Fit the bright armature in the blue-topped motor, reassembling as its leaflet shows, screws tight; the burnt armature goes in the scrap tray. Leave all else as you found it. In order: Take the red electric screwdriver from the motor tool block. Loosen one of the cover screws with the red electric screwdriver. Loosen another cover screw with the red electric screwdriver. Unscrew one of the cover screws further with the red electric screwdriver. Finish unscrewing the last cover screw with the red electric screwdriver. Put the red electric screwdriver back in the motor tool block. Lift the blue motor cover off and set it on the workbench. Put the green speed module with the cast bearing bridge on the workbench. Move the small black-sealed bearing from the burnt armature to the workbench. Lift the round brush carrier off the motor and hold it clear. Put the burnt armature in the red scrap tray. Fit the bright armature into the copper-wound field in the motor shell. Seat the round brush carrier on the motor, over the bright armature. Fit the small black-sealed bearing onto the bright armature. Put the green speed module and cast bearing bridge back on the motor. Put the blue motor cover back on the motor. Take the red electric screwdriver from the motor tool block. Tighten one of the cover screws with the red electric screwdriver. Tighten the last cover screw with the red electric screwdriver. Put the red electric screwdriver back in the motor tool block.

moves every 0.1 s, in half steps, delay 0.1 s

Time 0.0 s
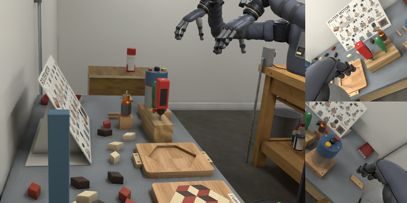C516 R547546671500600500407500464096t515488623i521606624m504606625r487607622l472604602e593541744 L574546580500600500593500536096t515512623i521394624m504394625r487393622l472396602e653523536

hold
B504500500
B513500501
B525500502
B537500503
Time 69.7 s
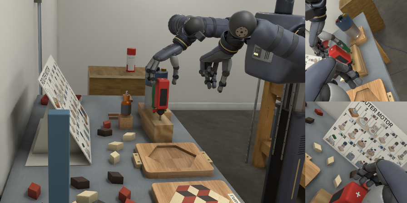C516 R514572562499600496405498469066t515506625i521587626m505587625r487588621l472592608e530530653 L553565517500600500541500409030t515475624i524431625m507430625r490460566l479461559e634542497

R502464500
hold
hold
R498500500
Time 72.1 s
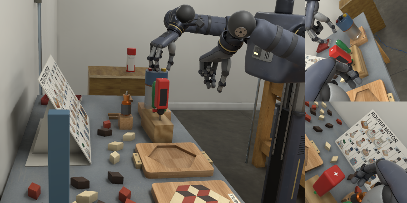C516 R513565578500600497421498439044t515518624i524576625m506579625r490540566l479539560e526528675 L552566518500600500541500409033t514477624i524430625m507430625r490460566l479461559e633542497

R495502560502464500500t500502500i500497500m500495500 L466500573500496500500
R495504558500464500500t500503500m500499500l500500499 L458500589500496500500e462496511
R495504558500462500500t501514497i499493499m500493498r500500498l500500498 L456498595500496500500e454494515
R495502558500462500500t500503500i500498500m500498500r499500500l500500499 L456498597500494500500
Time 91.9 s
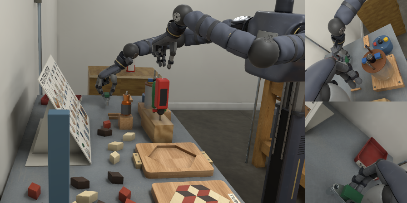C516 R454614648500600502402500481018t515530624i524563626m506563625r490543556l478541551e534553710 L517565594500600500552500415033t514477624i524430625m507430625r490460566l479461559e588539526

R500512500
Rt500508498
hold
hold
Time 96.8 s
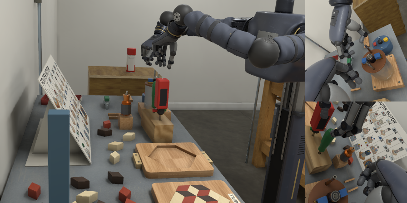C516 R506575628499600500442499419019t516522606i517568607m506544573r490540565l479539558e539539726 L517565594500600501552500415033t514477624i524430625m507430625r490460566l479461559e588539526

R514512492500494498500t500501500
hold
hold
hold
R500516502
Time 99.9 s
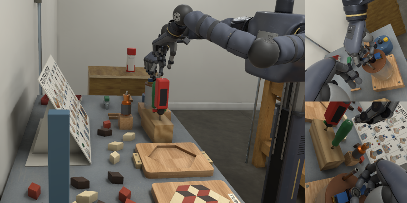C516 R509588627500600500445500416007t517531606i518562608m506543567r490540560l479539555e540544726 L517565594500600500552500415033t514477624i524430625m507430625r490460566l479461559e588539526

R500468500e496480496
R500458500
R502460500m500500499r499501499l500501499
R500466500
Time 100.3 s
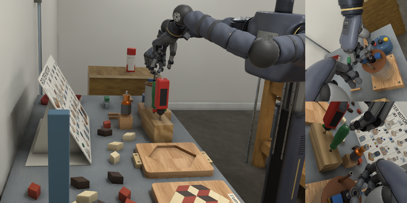C516 R509582627500600500446500416008t517531607i518562608m506544565r491541558l479540553e539541726 L517565594500600500552500415033t514477624i524430625m507430625r490460566l479461559e588539526

R500478500
hold
hold
hold
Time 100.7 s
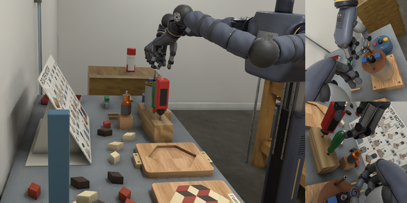C516 R509577627500600500446500416008t517531607i518562608m506544565r490542558l478541552e539539726 L517565594500600500552500415033t514477624i524430625m507430625r490460566l479461559e588539526

R494484504 Lt501509500i500491500m500491500
R488472512502500498500 Lt501517500i500482500m500482500
R473478525502500496500 Lt500524500i500476500m500476500
R461492537502500494500 Lt500523500i500478500m500475500
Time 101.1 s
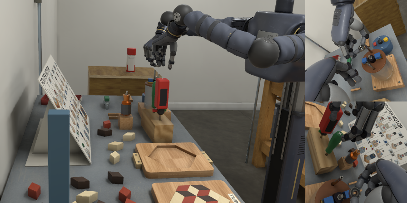C516 R507574629500600501446501416008t517531607i518562608m506544565r490542558l478541552e539538726 L517565594500600500552500415049t515485624i524421625m507421625r490460566l479461559e588539526

R459510539502500494500 Lt500519499i500485500m500481500
R463526535502500494500
R463548535 Lt500505499i500495499
R461566535500500496500
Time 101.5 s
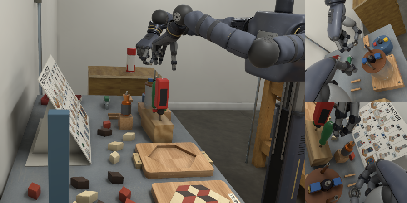C516 R500575635504600502446504416008t517530607i518562608m506544565r490542558l478541552e541539729 L517565594500600500552500415096t515510624i524398625m507395626r490460566l479461559e588539526

R463580535502500494500
R465588535502500496500e506518504
R465590533502500496500
R465588533502502496500
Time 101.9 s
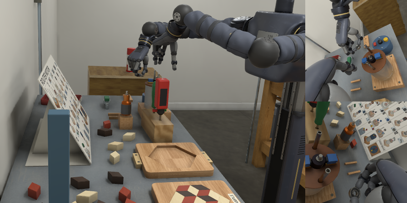C516 R491592644509600503446507416008t517530607i518562608m506544565r490542558l478541552e543543730 L517565594500600500552500415096t515512623i524395625m507394626r490460566l479461559e588539526

R465588531500502496500
R467588533500500496500
R471582527
R480574522502500498500
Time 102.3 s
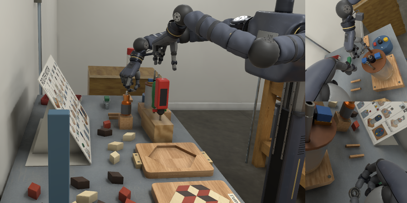C516 R484612652513599504446510416008t517530607i518562608m506544565r490542558l478541552e542549728 L517565594500600500552500415096t515512623i524395625m507394626r490460566l479461559e588539526

R490562512
R496550504
R500536500
R502524500
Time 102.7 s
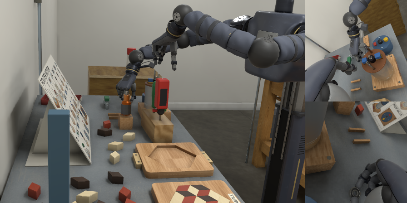C516 R481625655514599505446511416008t517530607i518562608m506544565r490542558l478541552e542555725 L517565594500600500552500415096t515512623i524395625m507394626r490460566l479461559e588539526

R500512500
hold
hold
Rt500502499i500497499r500501500 L498504518500494500500
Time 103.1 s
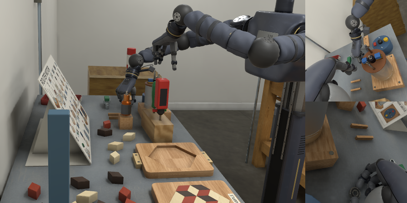C516 R481630655514599504446511416008t518531606i518562608m506544565r490542558l478541552e542557724 L517565594500600500552500415096t515512623i524395625m507394626r490460566l479461559e588539526

Rt500501500i500499500r500501500 L491510538500488500500
Rt500499500i500501500r500499500 L487516562498482500500
R500496500t500497500i500502500r500499500e498490502 L482518580498476500500
R500482500t500496501i500504500 L480520588500474500500
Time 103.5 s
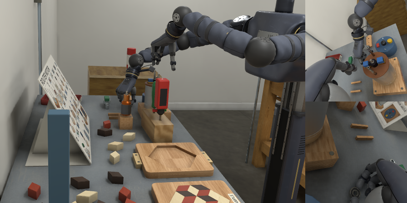C516 R481630654514599505446511416008t517530607i518563608m506544565r490542558l478541552e542557724 L515567602500600500559500420096t515512623i524395625m507394626r490460566l479461559e585539530

R500460500t499494501i499506500m500500502r500500501l500500501 L480520586500474500500
R506436500500498500500t499495500i499506500m500499505r500499504l500500503 L484518574500476502500
R514416502498496502500m500500506l500499503 L489514560500480502500
R528408505498492504500t500499499m500500506 L493510544500486502500e483492536
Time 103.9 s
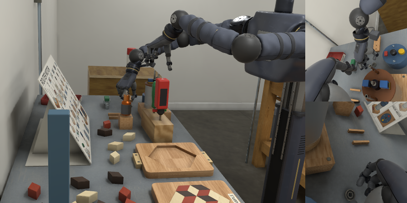C516 R481622655513599505447511416017t517524607i517569608m506544567r490541559l478541553e542553726 L511572620501600500574499432096t515512623i524395625m507394626r490460566l479461559e578538542

R540406507498488506500m500500504r500500502l501498503 L495506530500492502500
R546406509498486506500m500500503r500500502l501499503 L498502516500496500500
R546406509496486506500r500500502l501499503 L500502504500498500500
R544404507496488506500r500500502 L500500498
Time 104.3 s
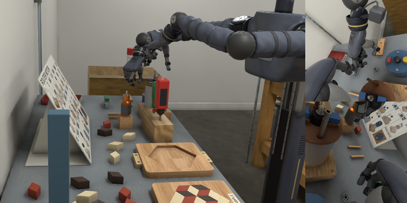C516 R487604656509600504452508413019t517523606i517571608m506544573r490540562l478539556e547545735 L509573627500600500578500438096t515512623i524395625m507394626r490460566l479461559e575537548

R546406507498488504500r500500502l500500502
R544410507498486504500r500500502
R540414507496486504500
R534426507498490504500
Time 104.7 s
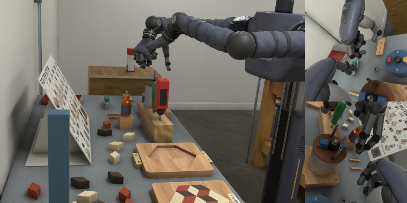C516 R498581658503600502462503408019t517523606i517571608m506544574r490540565l479539559e553539742 L509573627500600499579500438096t515512623i524395625m507394626r490460566l479461559e575537548

R528440505498492504500e512478512
R522456502498494502500
R514470502500496500500
R508486500500496500500
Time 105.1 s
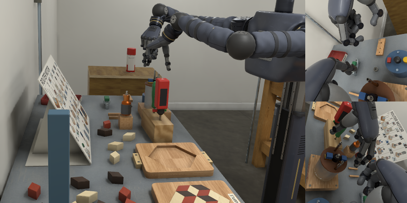C516 R504568659500600500467500406019t517523606i517571608m506544574r490540566l478539560e556535745 L509573627500600499579500438096t515512623i524395625m507394626r490460566l479461559e575537548

hold
R500500500
hold
hold
Rt501498504i500504506m500500505
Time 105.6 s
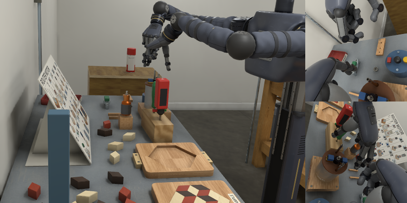C516 R506565659500600500469500405019t517523606i517571608m506544574r490540566l478539560e556534745 L509573627500600499579500438096t515512623i524395625m507394626r490460566l479461559e575537548

Rt501489513i501515514m499505523
Rt502477517i503526516m499528544
Rt498470512i506528509m500551543
Rt498477504i505516502m501554525
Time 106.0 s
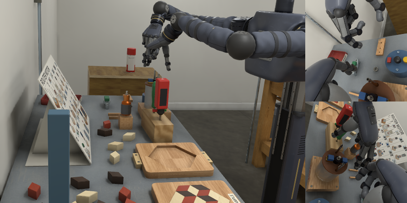C516 R506565659500600500469500405042t518512619i517587623m505550600r490540566l478539560e556534745 L509573627500600499579500438096t515512623i524395625m507394626r490460566l479461559e575537548

Rt497489499i504507499m501534506
Rt499495499m501516500
hold
hold
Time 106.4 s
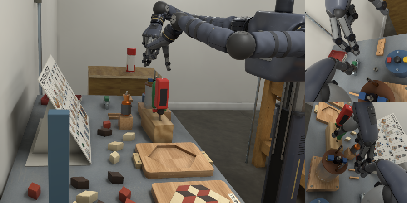C516 R506565659500600500469500405096t515489623i523605625m506604625r490540566l478539560e556534745 L509573627500600499579500438096t515512623i524395625m507394626r490460566l479461559e575537548

Rm500501500
hold
Rt500505502i500498501m500498500 L500500500
Rt500515502i500490501m500490500 L500512500
Rt500516501i500489501m500488500 L500528500
Rt500511500i500489500m500488500 L500542500
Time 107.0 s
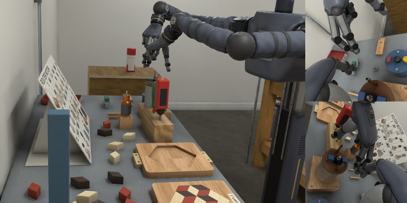C516 R506565659500600500469500405088t515495625i523598626m506600625r490540566l478539560e556534745 L509575627500600499579500438096t515512623i524395625m507394626r490460566l479461559e575538548

Ri500490500m500488500 L500554500502500500500
Ri500490500m500488500 L500556500
Rt499502498i500489500m500488500 L500552500
Rt499509500i500490500m500488500 L500540500
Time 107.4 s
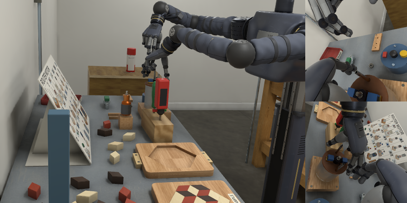C516 R505565659500600500469500405067t516504625i523586626m506586625r490540566l478539560e556534745 L509585627500600500579500438096t515512623i524395625m507394626r490460566l479461559e576544548

Rt500511500i500490500m500495500 L502528500
Rt500511500i500495500m500495500 L502516500
Rt500500499m500499500
Rt500502499i500496499m500495499r500500499l500500499
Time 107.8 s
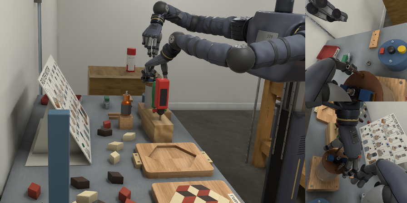C516 R506565659500600500469500405044t515516625i523574626m506575625r490540566l478539560e556534745 L509592627500600500579500438096t515512623i524395625m507394626r490460566l479461559e577548548

Rt500504500i500499500m500499500r500500501l501500500
Rr500500501
Rt500501500i500501500m500500501 Lt500495502i500505501m499505500
Rt500504499i500497499m500497499r500500498l500500499
Rt500502500i501500500m500500499r500500499l499500500 Lt500496501i500504500
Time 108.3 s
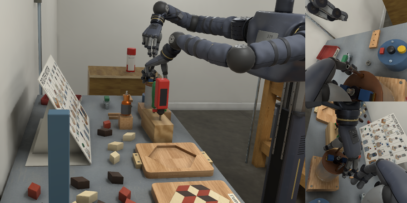C516 R506565659500600500469500405040t515519624i523573626m506573625r490540566l479539560e556534745 L509592627500600500579500438096t515511623i524397625m507395626r490460566l479461559e577548548

Ri500501500m500501500l500501500 Li500496499m500504500
Rr500500501l500500501 Lm500504500
Lm500504500
Lt500496501i500499500m501500500
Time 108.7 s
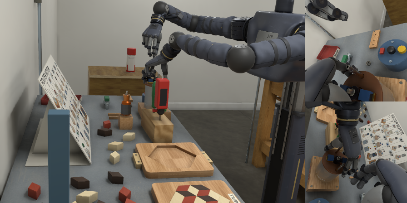C516 R506565659500600500469500405037t515521624i524573625m506573625r490540565l479539559e556534745 L509592627500600500579500438095t515509624i524399626m506400626r490460566l479461559e577548548

Lt500491502i500503501m500503500r500500499l500500499
Lt500485503i499506502m500506500r500500497l500500497
Lt500484503i499506502m500508500l501500497
Lm500508500r500500497
L498500500i500505501m500509500r500500497l501499498
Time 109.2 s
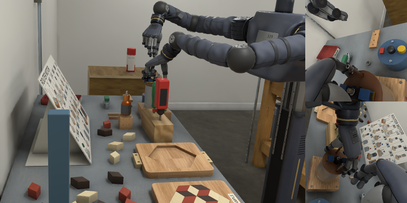C516 R506565659500600500469500405038t515521624i523573625m506573625r490540566l478539560e556534745 L510592627500600500579500438092t515506625i524399626m506400625r490460564l479461557e577548548

Ll500500498
Lm500508500r500500497l500500498
Lt500484502m500507500r500500497l500500498
hold
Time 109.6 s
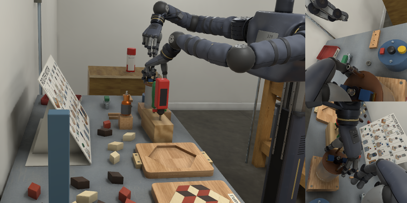C516 R506565659500600500469500405038t515521624i523573625m506573625r490540566l478539560e556534745 L509592627500600500579500438092t515507624i524400626m506402625r490460560l479460554e577548548

Li499503501r500499497l500499498
L500502498
hold
Lr499499499l500499499
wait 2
L500488500r500499499e498486498
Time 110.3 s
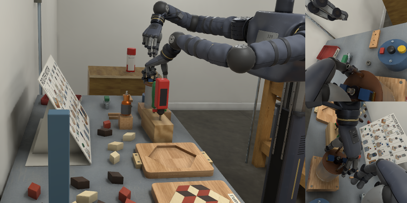C516 R506565659500600500469500405038t515521624i523573625m506573625r490540566l478539560e556534745 L509592627500600500579500438092t515506624i524399626m506401625r490458557l478458551e577548548

L500476500
L498466500
L498464500
L498468500
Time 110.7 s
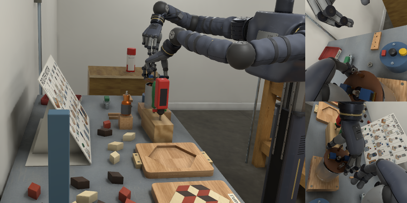C516 R506565659500600500469500405038t515521624i523573625m506573625r490540566l478539560e556535745 L509587627500600500579500438091t515506624i524399626m506401625r490457556l478458551e576545547

L498478500
L498484498
L498488498
hold
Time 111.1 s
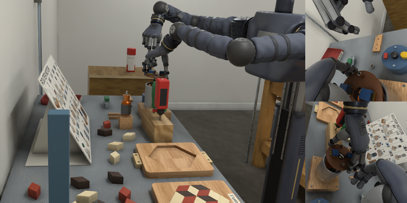C516 R506565659500600500469500405038t515521624i523573625m506573625r490540566l478539560e556535745 L509583627500600500579500438091t515506624i524399626m506401625r490457556l478458551e576542548

L500496498
L500498500
L498498502
hold
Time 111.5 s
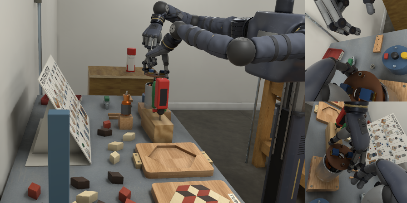C516 R506565659500600500469500405038t515521624i523573625m506573625r490540566l478539560e556535745 L509582627500600500579500438091t515506624i524399626m506401625r490457556l478458551e576542547

L496496500
L498484500
L498472500
L498470500
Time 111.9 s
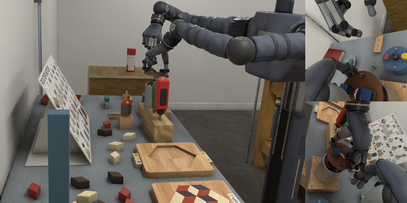C516 R506565659500600500469500405038t515521624i523573625m506573625r490540566l478539560e556535745 L509580627500600500579500438091t515506624i524399626m506401625r490457556l478458551e576541548

L500476500
L500484500
hold
L500500498
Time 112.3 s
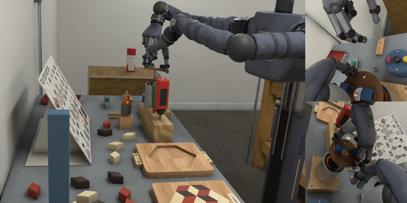C516 R505565659500600500469500405038t515521624i523573625m506573625r490540566l478539560e556535745 L509576627500600500579500438091t515506624i523399626m506401625r490457556l478458551e575539548

Lt499486502i500504501m500509501
L502498498
L504490490
R500500496500502500500 L509482474500502500500
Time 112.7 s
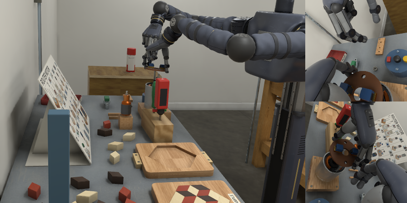C516 R505565659500600500469500405038t515521624i523573625m506573625r490540566l478539560e556535745 L509575627500600500579500438091t514506624i524399626m506400626r490457556l478458551e575539548

R502502478500508500500 L515482450500504500500
R507506456500514500500 L520484428500506500500e529492439
R510510428500524500500 L524486417500508500500
R512514406500530500500 L524486413500508500500
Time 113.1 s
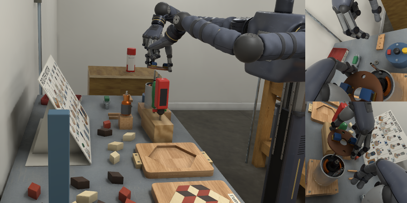C516 R506566653500600500461500408038t515521624i523573625m506573625r490540566l478539560e554535743 L513572615500600500577500436091t514506624i524399626m506400626r490457556l478458551e579538539

R512516402500532500500 L524486413500508498500
R512518408500532500500e447502439 L524486413500508498500
R510522424498526502500 L524486415500508500500
R507530444500520502500 L524486417500508500500
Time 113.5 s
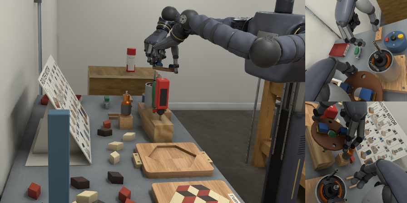C516 R508570634501600500443501418038t515521624i523573625m506573625r490540566l478539560e542537731 L517569598500600500573500432091t514506624i524399626m506400626r490457556l478458551e589538525

R505546470500512500500 L524488417500508498500
R502560490 L524490415500506498500e547496457
R500564500 L524492415500506500500
R500558502 L524492415500508500500
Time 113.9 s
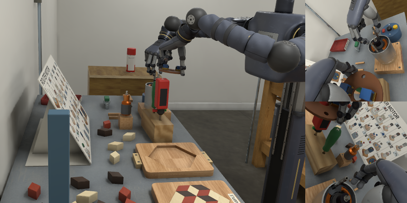C516 R509579626500600500435500424038t515521624i523573625m506573625r490540566l478539560e538540724 L522567579500600501569500428091t514506624i524399626m506400626r490457556l478458551e599539514

R502546502 L526496413500508498500
R500530500 L524498413500508498500
R500516500 L524500417498508500500t501487502
L522502422498506500500
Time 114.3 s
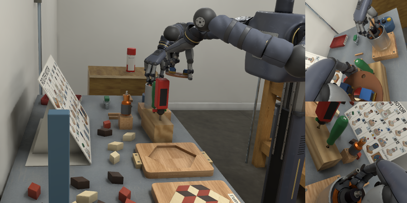C516 R509590626500600500435500424038t515521624i523573625m506573625r490540566l478539560e539544725 L528566560500600501565500424091t514506624i524399626m506400626r490457556l478458551e610540507

L519518434500504500500e532502483
L515538446500504500500
L509562464500504498500
L504582480
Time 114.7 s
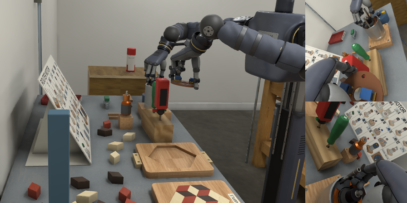C516 R509590627500600500435500424038t515521624i523573625m506573625r490540566l478539560e539545725 L532572544500600500561500421091t515506624i524399626m506401626r490457556l478458551e618542503

R500500500 L502588490
L504588490
L504580490
L504570492e510524502
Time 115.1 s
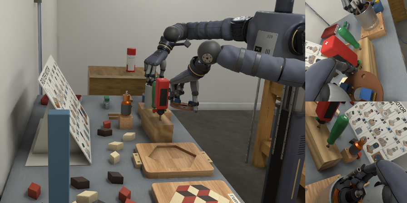C516 R509590627500600500435500424038t515521624i523573625m506573625r490540566l478539560e539545725 L533591541501600500561500421091t515506624i524399626m506401626r490457556l478458551e621550503

L502552496500502502500e508512500
L502534496e502512502
L500516498e502508502
L500504500
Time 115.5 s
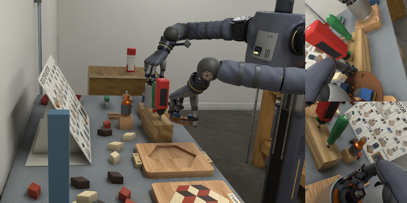C516 R509590626500600500435500424038t515521624i523573625m506573625r490540566l478539560e539545725 L533602540500600500560500420091t515506624i524399626m506401626r490457556l478458551e622554503

hold
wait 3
L500496502
hold
hold
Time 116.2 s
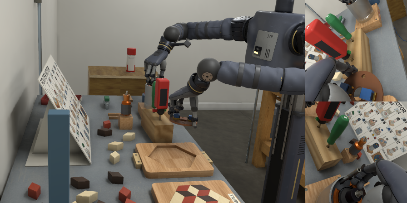C516 R509590626500600500435500424038t515521624i523573625m506573625r490540566l478539560e539544725 L533602540500600500560500420091t515506624i524399626m506401626r490457556l478458551e622555504

hold
Rt500505500i500496500m500495500
Lt499487502i501504501
Rt500505500i500496500m500495500
Rt500504500i500496500m500495500
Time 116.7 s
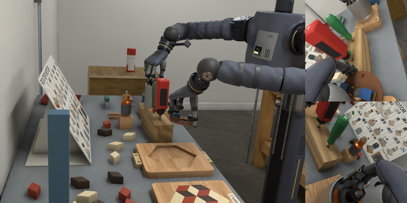C516 R509590626500600500435500424031t515524624i523570625m506570625r490540566l478539560e539544725 L533601540500600500560500420091t515506624i524399626m506401626r490457556l478458551e622555504

Rt500504500i500496500m500495500
Rt500504500i500496500m500495500
Rt500504500i500495500m500495500
Rt500499500i500495500m500495500
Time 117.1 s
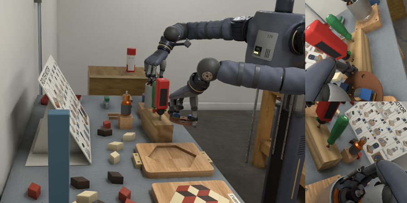C516 R509590626500600500435500424022t515528624i523566625m506564625r490540566l478539560e539544725 L533601540500600500560500420091t514506624i524399626m506400626r490457556l478458551e622555504

Ri500495500m500500499
Ri500495500
Rt500502500i500499500m500499500
Rt501510498i499497499m500495499r500500499l501500499
Rt501514496i499495498m500492498r500500497l501500497
